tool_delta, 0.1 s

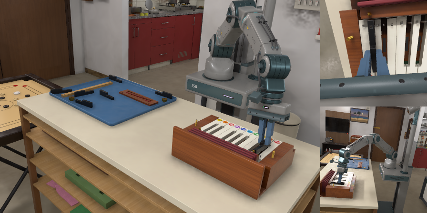R 338 439 797, 0 99 -16, -74 11 67, 10. Base. Camera 551, 2 39 92, 100 -4 0

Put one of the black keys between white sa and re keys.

R500497505492496500490 B500500500
